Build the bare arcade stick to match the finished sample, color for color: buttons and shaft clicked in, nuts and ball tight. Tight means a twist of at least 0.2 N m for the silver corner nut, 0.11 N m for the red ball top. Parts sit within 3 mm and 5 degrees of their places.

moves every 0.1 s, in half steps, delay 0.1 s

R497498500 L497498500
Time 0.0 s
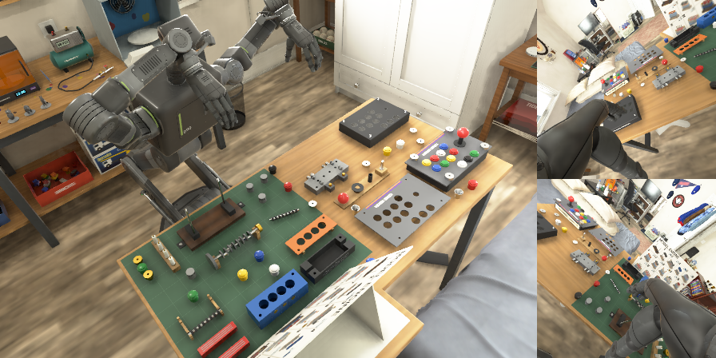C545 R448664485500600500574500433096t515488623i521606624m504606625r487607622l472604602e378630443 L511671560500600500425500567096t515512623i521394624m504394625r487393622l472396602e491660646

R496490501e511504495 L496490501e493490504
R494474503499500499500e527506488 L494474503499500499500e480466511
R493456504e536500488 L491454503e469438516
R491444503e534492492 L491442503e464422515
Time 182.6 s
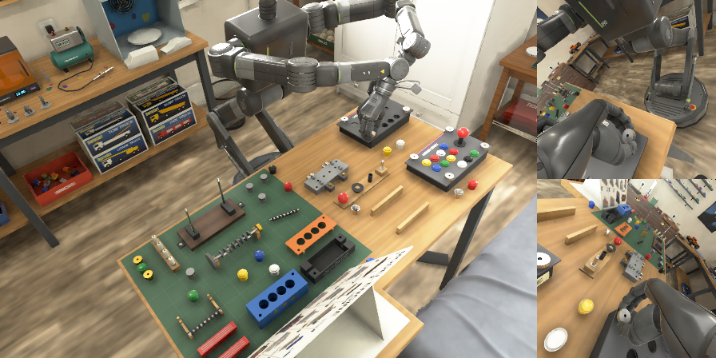C545 R568717514500600500423500436017t514530624i524561625m506562625r490543556l478542551e510660524 L585717569499600500600501508016t515469624i524438625m506437626r490458556l478458551e610660643

Rt502507498i500498499m500497499 Lt499492498i499505499m500505498
Rt500501500i500499500m500499500 Lt500499500i500501500m500501500r500501500
R496498499t499499500i499500500m500501500r500499500 Lt501500500i500499500m500499500r500501500
Rt500499500i499501500m500501500 Lt500501500i500498500m500498500
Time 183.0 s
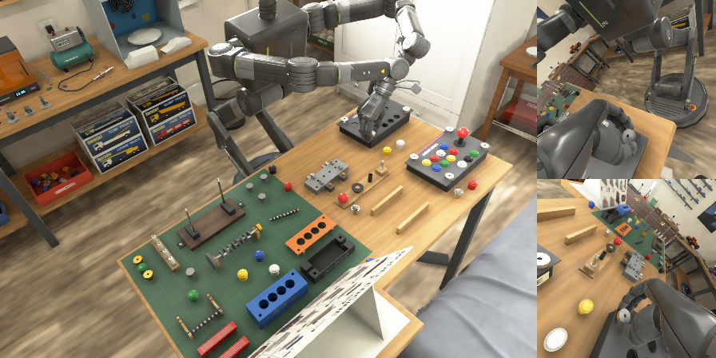C545 R568717514500600500423500436019t514528624i524562625m506563626r490543556l478542551e510660524 L585717569499600500600501508019t515470625i524437625m506436626r490458556l478458551e610660643

Rt500499500i500502500m500502500 Lt500501500i500498500m500498500
Rt500498500i500503500m500503500 Lt500502500i500497500m500498500
Rt500497500i500504500m500504500 Lt500504500i500496500m500497500
Li500498500m500496500r500500501l500500501
Rt501499500i500502500m500502500r500499502l500499501 Li500499500r500500503l500502504
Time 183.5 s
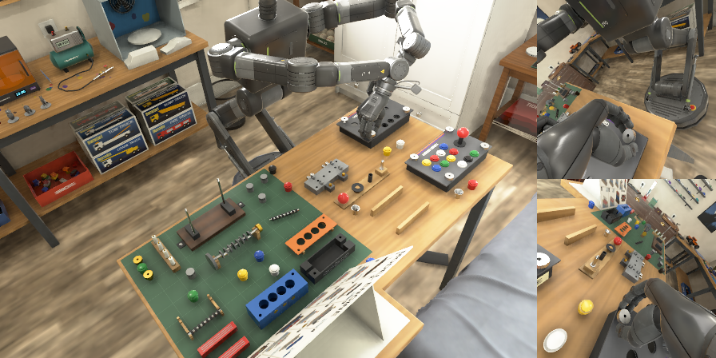C545 R568717514500600500423500436025t513525624i523565625m506566625r490542556l478542551e510660523 L585717569499600500600501508025t515473625i525433625m506433626r490458556l478458551e610660643

Ri500502500r500498506l501498505 Li499499500m500499500r500501503l500501503
Rt501501500r500499505l501498504 Lm500500499r500501506l501502505
Rl500500504 Lr500501505l501500503
R497498501500482500500t501500500r500500502l500499504 L497498501500482500500l500500503
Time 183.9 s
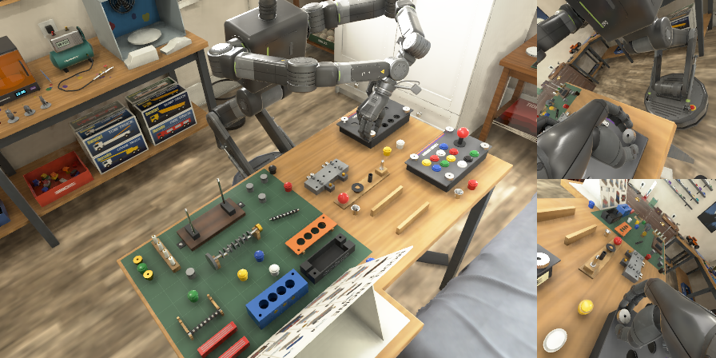C545 R568717514500600500423500436029t514524624i523568625m506568625r490540561l478540555e510660523 L585717569499600500600501508029t515475625i524431625m506431626r490459560l478460555e610660643

R497498501500442500500t501500500r500500502l501499504 L497498501500442500500r500500502l500500502
R497496501500410500500r500500502e455482445 L497498501499410497500r500500502
R496496502501396498500r500500502 L497496501499394497500r500500502
R497496501501398498500r500500502l500500501 L496496502500396500500l501500501
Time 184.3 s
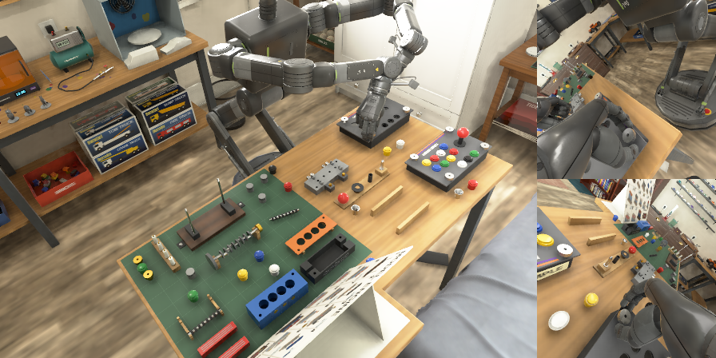C545 R568717514500600500450500414028t515525624i523568625m506568625r490541563l479539559e505658517 L585717569500600500591500541029t515475625i524431625m506431625r490460564l478460558e609660652

R497498498500404500500r500500502 L497496501499402502500
R497498501500410500500e441504448 L498498499497410501500
R497498501500416500500 L496498499497416501500l500501501
R497498501500420500500 L496498499500420500500
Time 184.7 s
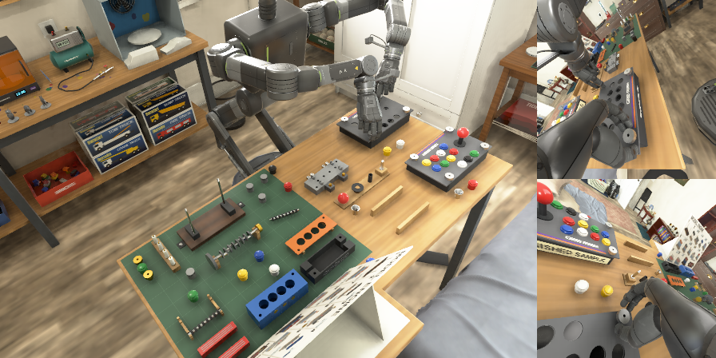C545 R568717514500600500516500401028t515525624i523568625m506568625r490541566l479539560e493656506 L585717569500600500544500590029t515475625i524431625m506431625r490460566l479460559e606660666

R497498501501422498500 L496496499500420500500e497492508
R497498501501420498500 L497496501500418500500
R496498499501418498500 L497496501500418500500
R496500499500414500500e444506472 L498498499500414500500
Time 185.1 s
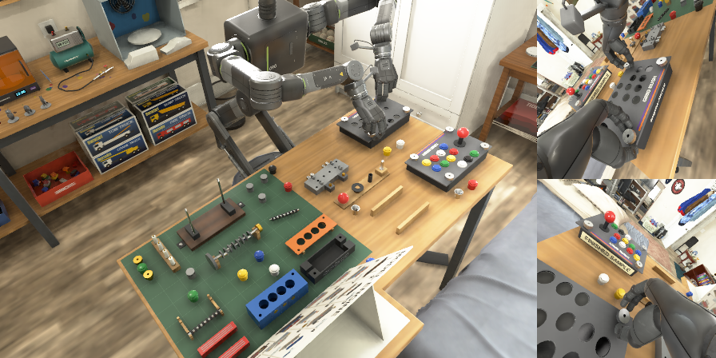C545 R568717514500600500567500426028t515525624i523568625m506568625r490541566l479539560e480657498 L585717570500600500488500599029t515475625i524431625m506431625r490460566l479461560e605659669

R498498499502410501500 L499498497501408498500
R499498497503410499500 L498498499501406498500
R499496497501414498500 L498498499501412498500e516484397
R497498498501416498500 L497498501501414498500
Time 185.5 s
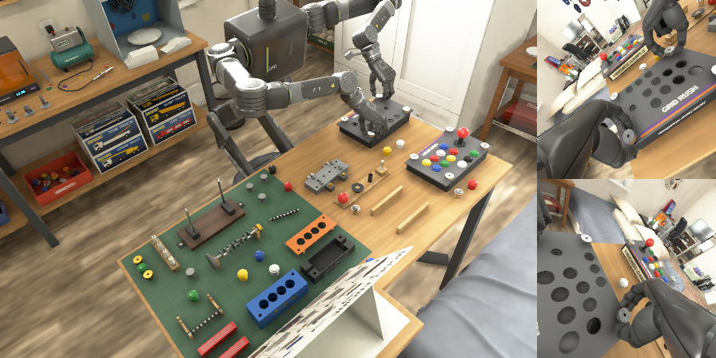C545 R568717514499600500598501478028t515525624i523568625m506568625r490541566l479539560e470659493 L585717569500600500433500574029t515475625i524431625m506431625r490460566l479461560e609658656

R497496501501418498500 L499498502501416498500e503484396
R498498499501418498500e514558504 L497498501503418499500
R499498502500414500500e534578513 L497498501503414499500e488470400
R497500501500404500500 L497500501502404501500e474440398
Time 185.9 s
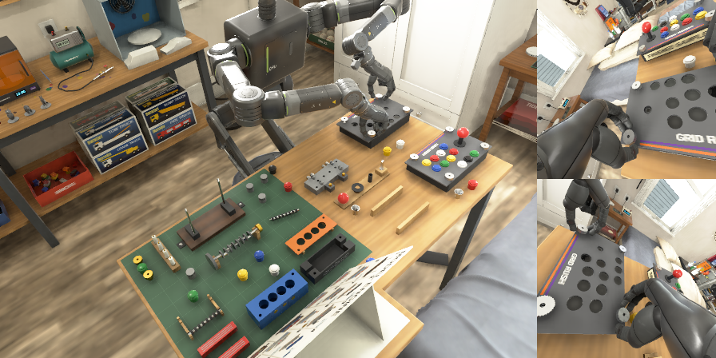C545 R568717514500600499593501536028t515525624i523568625m506568625r490541566l479539560e469666492 L585717569500600499403500524029t515475625i524431625m506431625r490460566l479461560e610655636

R497498501500398500500 L500498500503398499500e464416403
R499496502500394500500 L499496502503394499500e457418418
R498498503500406500500 L498496503502406501500e465448440
R498498503500446500500 L499496502502446501500
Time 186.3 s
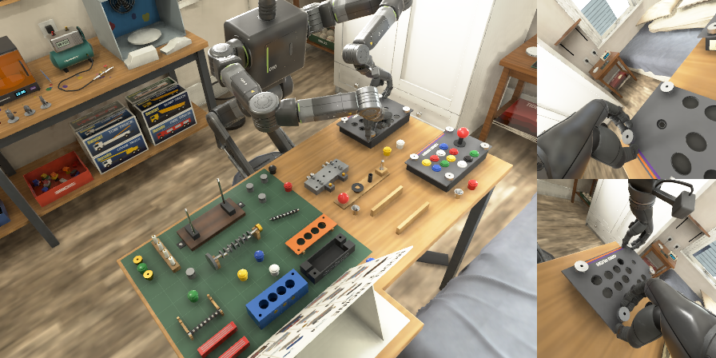C545 R568717514500600500549500587028t515525624i523568625m506568625r490541566l479539560e483674499 L585717569500600500410500457029t515475625i524431625m506431625r490460566l479461560e603642618

L497496501502480501500
hold
hold
Rt500502500m500498500 Lt500498500i500502500m500501500
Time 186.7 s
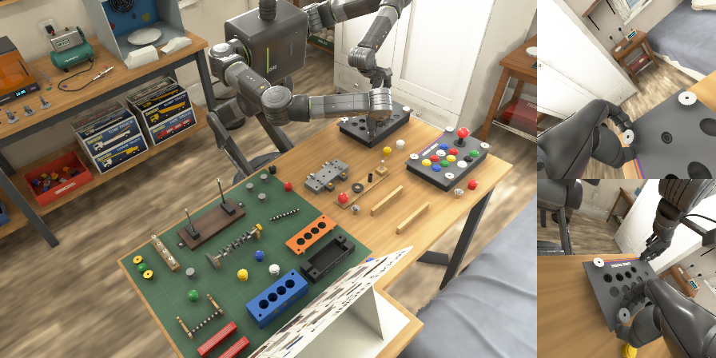C545 R568717514500600500527500596028t515525624i523568625m506568625r490541566l479539560e490673503 L585717569500600500423500436029t515475625i524431625m506431625r490460566l479461560e601639614

Rt500505500i500497500m500495500 Lt500494500i500505500m500505500
Rm500495500 Li500505500
Rt500504500i500496500m500495500 Lt499495500i500505500m500505500
Rt500504500i500496500m500499499 Lt500500499i500505500m500505500
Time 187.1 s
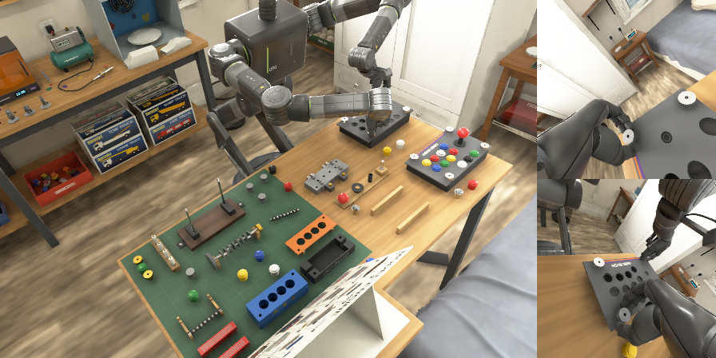C545 R568717514500600500527500596022t515529624i523566625m506565626r490541566l479539560e490673503 L585717569500600501423500436022t515472625i524435625m506435625r490460566l479461560e601639614

Rt500499500m500500499 Li500501500m500505500
Rt500502499i500501500m500498499 Lt500493498i500503499m500501499
Rt501508497i500498499m500494498r500500499l500500499 Lt501485497i499505498m500503498r500500497l500499498
R497498501500502500500t501511497i499497499r500500497l501500497 L497498501500504500500t501483496i499506498m500504497l501500497
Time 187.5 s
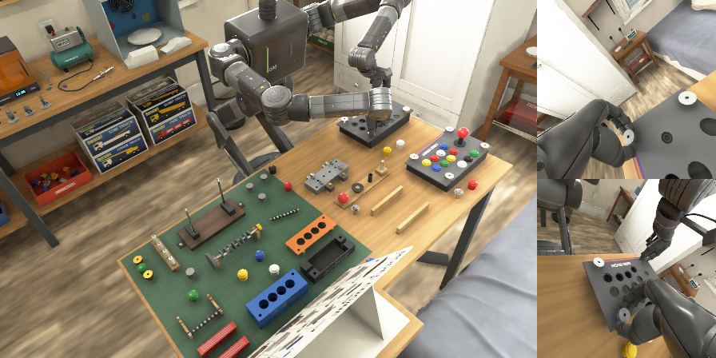C545 R568717514499600500527500596021t515529624i524564625m506564625r490541566l479539560e490673503 L585717569500600501423500436019t515472624i524438626m506438626r490460566l479461560e601639614

R498498499500534500500t501511497i499495499m500494498 L499498502500534500500t501486496i499505498r500500497l501499497
R497498501498574499500t501511497m500493498r500500497l501501497 L499498502498574499500i499506498r500500497l501499497e507488533
R497496501498598499500r500500497l501501497 L499496502498598499500t501486496m500505498r500500497
R497496501501602498500t501513497i499493498m500493498 L499496502500602500500t501483495i499507498m500506498r500500497l500500498
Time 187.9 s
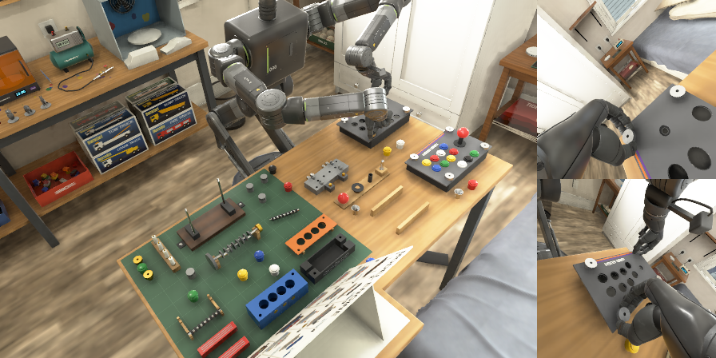C545 R568717514499600499549501587018t515531624i523564625m506563625r490540562l479539557e483674499 L585717569500600500410500456017t515470624i524438625m506437624r490460562l479460556e602638617

R497498501501598498500t501515496i499492498m500491497r500500497l500500498 L499498502500598500500t501482495i499508498m500507498r500500497l500500498e517500582
R497498501501592498500l500500498 L499496502498590499500l500500498
R499498502501588498500r500501497l500500498 L497496501498588499500r500499498l500499498e518528599
R499498502500584500500t502515495l500501498e489480495 L500498500498586499500l500499498
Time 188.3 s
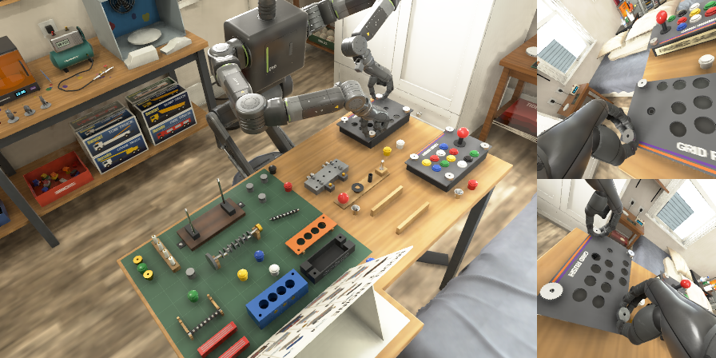C545 R568717514499600500593501537017t515531624i524564625m506563626r490540559l479540554e470671492 L585717569500600500403500523017t515469624i524438625m506437625r490460559l479460553e605638632

R499498502500586500500 L500498500500586500500e512556614
R500498500500590500500 L500498500500588500500r499499499l500499499
R500498500500594500500r500501499l500501499 L499498502500592500500
R500498500500592500500 L499496502497592501500
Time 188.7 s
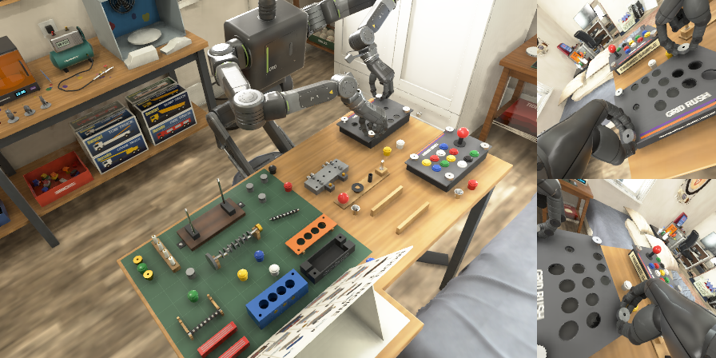C545 R568717514499600500597501477017t515531624i524563625m506562626r490541557l478541552e470667492 L585717569500600501434499575017t515470624i524438625m506437625r490459557l478459551e607648654

R498498499498588499500 L497498501497586501500i498509497r500499499
R498498499500582500500 L498498499499580502500
R498498499500578500500e561494534 L498498499500578500500
R498498499499578502500 L498496499497576501500e502522508
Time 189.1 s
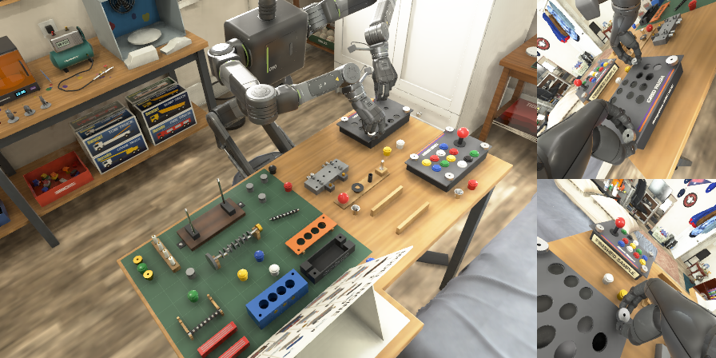C545 R568717514500600500567500426017t515530624i524563625m506562625r490542556l478542551e480666496 L585717570500600500488500599017t516469624i524437626m506437625r490457556l478458551e605653667

R498496499499576502500 L498496499497574501500e507534497
R498498499501580503500e562506544 L500498500500578500500e511540481
R498498499502584501500e566484552 L498498499501586498500
R498498499500594500500e565460561 L497498501500594500500
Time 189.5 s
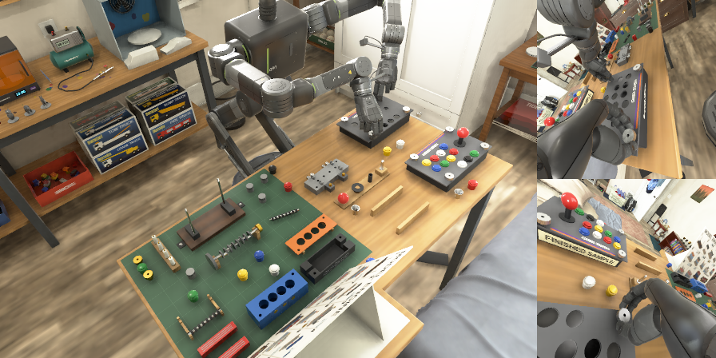C545 R568717514500600500519500402017t514530624i524562625m506562625r490542556l478542551e491667503 L585717570500600500540500591017t516469625i524437625m506437625r490457556l478458551e606659667

R498498499499602502500e566474566 L497498501500602500500
R498496499501606503500t504518495i499495498m499494497r499501499e566496571 L498498499500606500500
R497498498502608501500e563492574 L498498499500606500500
R497496498500586500500e547482563 L497498501500584500500
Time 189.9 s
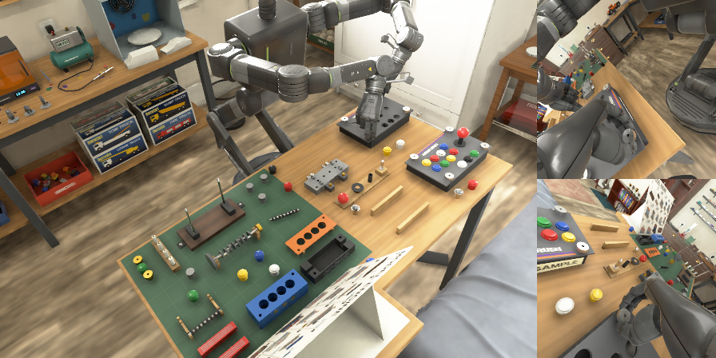C545 R568717514500600500453500412017t513530624i523562625m506562625r490542556l478542551e504662516 L585717569500600500589500545017t516469625i524437625m506437625r490457556l478458551e609660653

R496494499500546500500 L497498501500544500500
hold
hold
hold
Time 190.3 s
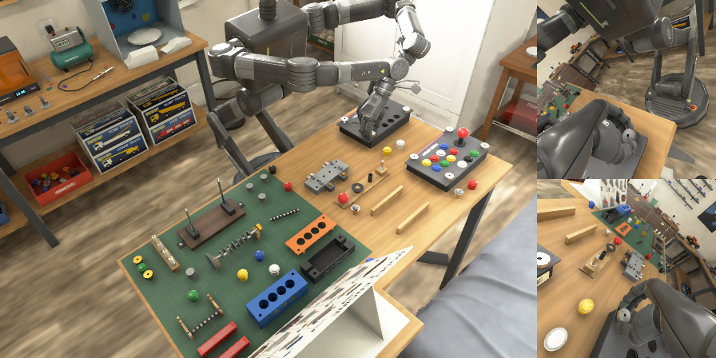C545 R568717514501600500423500437017t514530624i523562625m505562625r490543556l478542551e510660523 L585717569499600500600501508017t516469625i524437625m506437625r490457556l478458551e610660643

Rt503509498i500497499m500496499 Lt500492498i499505499m500504499
R497498498t499500500i500499500m500499500 Lt501500500i500500501m500501500
Rt500499500i500501500m500501500 Lt500501500i500499500m500499500
Rt500499500i500502500m500502500 Lt500501500i500499500m500498500
Rt501499500i500503500m500503500 Lt500501499i500498499m500498499
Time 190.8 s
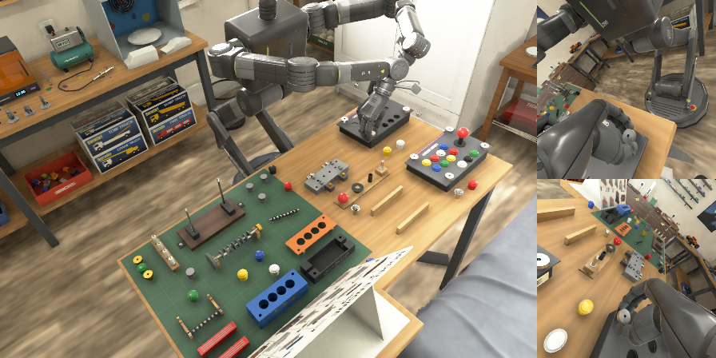C545 R568717514500600500423500437020t513527625i524562625m505563625r490543556l478542551e510660523 L585717569499600500600501508020t516471625i524436626m506436626r490457556l478458551e610660643

Rt501499500i500504500m500503500 Lt500502500i500497500m500497500
Rt501498499i500502500m500503499 Lt500505500i500496500m500496500r500501502l500502502
Rt501498499m500502500 Lt499504500i500497500m500497500r500502506l501502503
Rm500502500r500500501l500500501 Lm500499500l501502506
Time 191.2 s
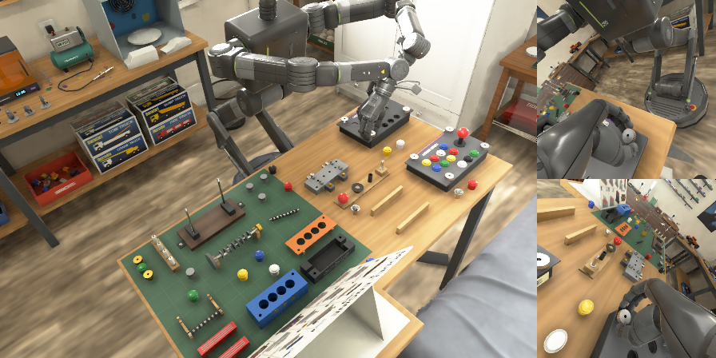C545 R568717514500600500423500437025t513526624i524566625m505566625r490543556l478542551e510660524 L585717569499600500600501508025t516473625i524433626m506432625r490458557l478459552e610660643

Rt501499500i500501500r500498504l500499504
Rt501500501i500502501m501501500r500499504l500499503 Lr500500502l500500503
Rm501501500r500498506l501498505 Lr500500502l500500502
R497498501500478500500l500500503 L497498501500478500500r500500502l500500502
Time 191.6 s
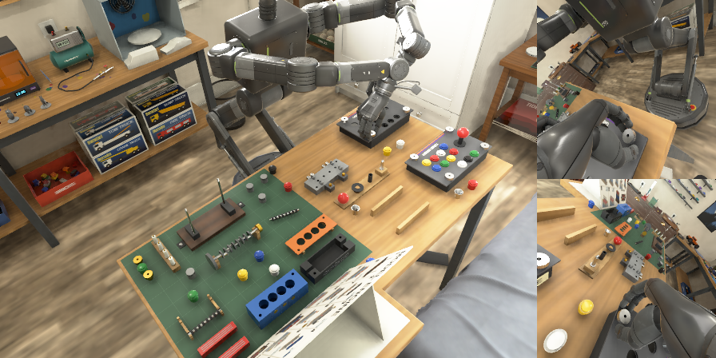C545 R568717514500600500423500437028t514524624i524567625m506568625r490541559l478541554e510660524 L585717569499600500600501508029t515476624i524431626m506431625r490459562l479461557e610660643

R497498501500438500500r500500504l500500503e471490464 L497498501500438500500r500500502
R497496501500406500500r500500502 L497498501500408500500r500500502
R496496502500394500500r500500502l501500501e444490436 L496496502498394499500
R494498501500398500500r500500502l501500501 L496498502500398500500
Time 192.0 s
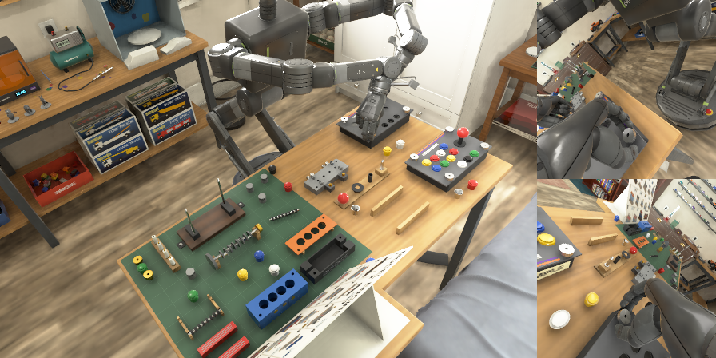C545 R568717514500600500451500413029t515524625i524568626m506569625r490541564l478540558e505658517 L585717569500600500590500543029t515476624i524431626m506431625r490459565l478461559e609660653

R496498499501404498500 L497496501500404500500
R498496499501412498500l500499501 L497496498500410500500
R497498501500416500500 L496496499498414499500
R497498501500420500500 L497498501497418501500
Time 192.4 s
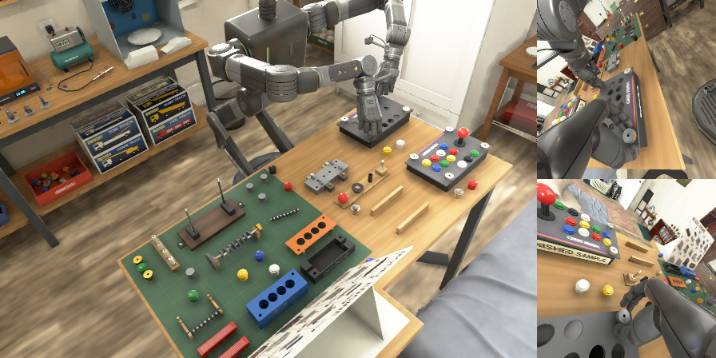C545 R568717514500600500517500402029t515524625i524568626m506569625r490540566l478540559e492656505 L585717569500600500543499590029t515476624i524431626m506431625r490459566l478461559e606660666

R497498501501420498500 L497498501500420500500
R497500501501420498500 L497498501500420500500
R497500498500420500500e441504470 L497496498500418500500
R498498499500414500500 L498498499500412500500
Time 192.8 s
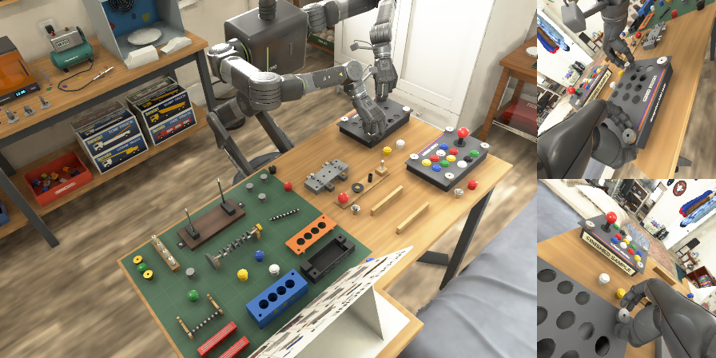C545 R568717514500600500568500427029t515524625i524568626m506569625r490540566l478539559e480657497 L585717570500600500488500599029t515476624i524431626m506431625r490459566l478461559e605661669

R497496501503408499500 L498498499500406500500
R497498501503408499500 L498498499501406498500e519480400
R498498496501414498500 L498496499501412498500
R499498497501418498500 L498498499501416498500
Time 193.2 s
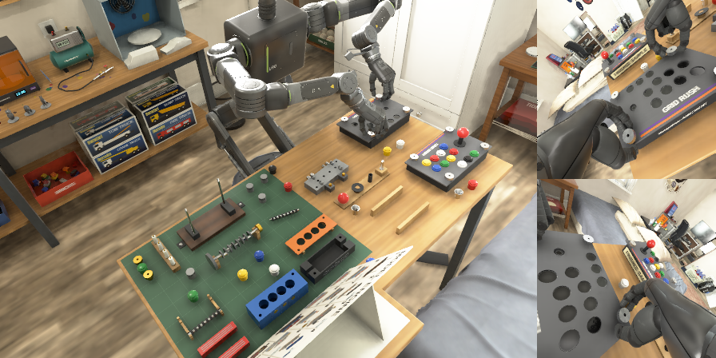C545 R568717515499600500598501481029t515524625i524568626m506569625r490540566l478539559e470659493 L585717570499600500431500572029t515476624i524431626m506431625r490459566l478461559e609658655

R498496499501418498500 L499498502501416498500e504490397
R499498502501418498500e517556507 L497498501503416499500e500488396
R497498501500412500500e535578516 L497500501503412499500e487466397
R497500501500404500500 L497500501503406502500e472436399
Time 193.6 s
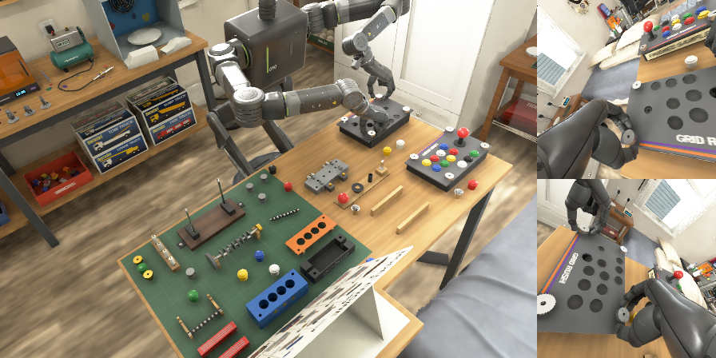C545 R568717514500600500593501537029t515524625i524568626m506569625r490540566l478539559e470667492 L585717569500600499402500522029t515476624i524431626m506431625r490459566l478461559e610655635

R497500501500396500500 L499498502503396499500e460412406
R499496502500392500500 L499496502503392499500e457420418
R498496503500410500500 L499496502503410499500e467452442
R498498503500452500500 L499496502502452501500
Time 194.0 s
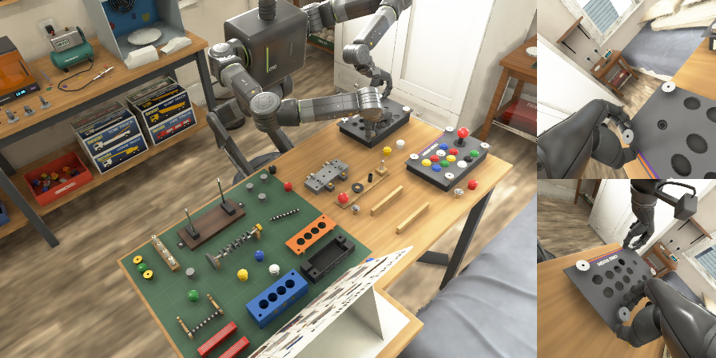C545 R568717514500600500546500589029t515525625i524568626m506569625r490540566l478539559e484674499 L585717569500600500411500454029t515476624i524431626m506431625r490459566l478461559e603641617

L497496501500484500500
hold
L497498501500500500500
Rt500504500i500497500m500498500 Lt500498500i500503500m500502500
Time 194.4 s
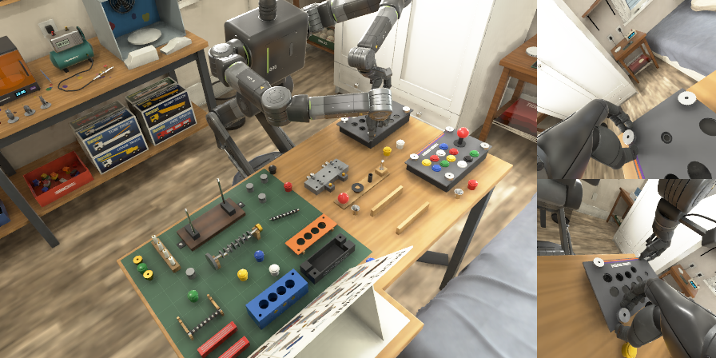C545 R568717514500600500527500596029t515525625i524568626m506569625r490540566l478539559e490674503 L585717569500600500423500436029t515476624i524431626m506431625r490459566l478461559e601639614

Rt500506500i500494500m500495500 Lt500495500i500506500m500505500
Rt500506500i500494500 L497498501i500506500m500505500
Rt500506500i500494500m500495500 Lt500495500i500506500m500505500
Rt500501499i500499499m500495500 Lt500501500i500506500m500505500
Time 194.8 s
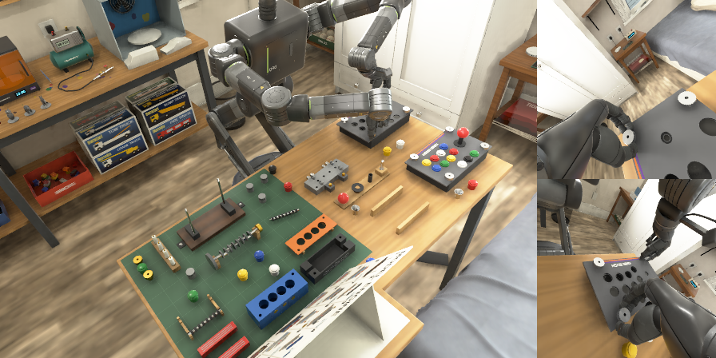C545 R568717514500600500527500596020t515529625i524564626m506565625r490540566l478539559e490674503 L585717569500600500423500436021t515473624i524436626m506435625r490459566l478461559e601639614

Rt500505499i499496499m500499500l501500500 Lt500499500i500502500m500501500
Rt501511497i499493498m500496498r500500498l501500499 Lt500493498i499504498m500503498
Rt501515496i499492498m500495497r500500497l501500497 Lt501485496i498506497m500505497r500500497l500500497
R497498501500504500500t501514496 L497498501500504500500t501481495i498509497m500508497l501500497
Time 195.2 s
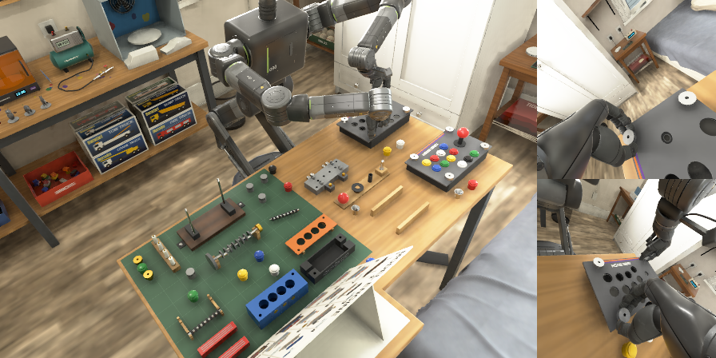C545 R568717514500600500527500596018t515530625i524563626m506563625r490540565l479539559e490674503 L585717569500600500423500436018t515472624i524439626m506438625r490459566l478461559e601639614

R498498499498536499500r500500497l501500497 L497498501500538500500r500500497
R498498499498576499500i498492498r500500497 L499498502500576500500t501483495r500500497l501499498e507490533
R497498501498598499500t502514496m499494498l500501498 L497496501500598500500m499508497l501499498
R497498501501602498500t502516495i498490497m499493497r500500497l500500498 L497498501500602500500r500500497l500500498e515490571
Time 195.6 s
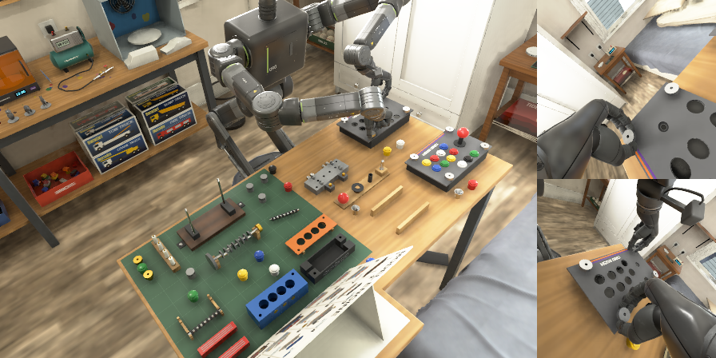C545 R568717514499600499557501582017t515531624i524563626m507564625r490540561l479539555e483675498 L585717569500600500406500466017t516470624i524439626m507438625r490459561l479460555e602638617

R498498499501598498500t502517495m499492497l500500498 L499498502500598500500r500500497l500500498
R498498499501592498500i498489496r500501497l500501498 L499498502498592499500
R500498500501586498500l500501498 L499498502498586499500r500499497l500499498e520534600
R500498500500586500500 L499498502500586500500e517548610
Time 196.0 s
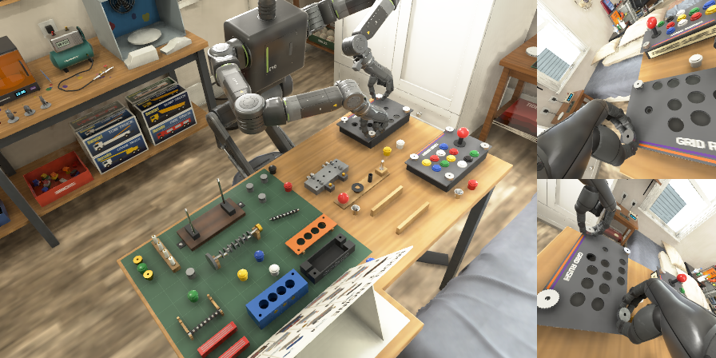C545 R568717514499600500596501528017t515531624i524563626m506563625r490541558l479540552e470671492 L585717569500600500405500532016t516470624i524439626m506438625r490460558l479460553e605638633

R498498499500586500500i498490497r500501498l500501499e506482502 L499498502500584500500e511562613
R498498499498590499500 L499498502499588502500t500484495r500499499l500499499
R498498499498594499500 L499498502497594501500
R499496497500592500500t502518494r500502499 L499498502497592501500
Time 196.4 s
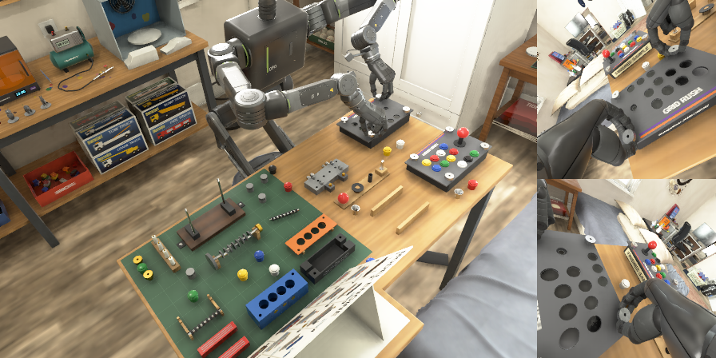C545 R568717515499600500595501468017t515531625i524562626m506563625r490542556l478542551e470667492 L585717569500600501441499581016t516470624i524439626m506438625r490458556l478459551e607649654

R499496497500588500500 L499498502500586500500
R499496497500584500500e560492529 L499498502500580500500e493508536
R497498498498580499500 L500498500499576502500
R497496498500576500500 L500496500497576501500e502522508
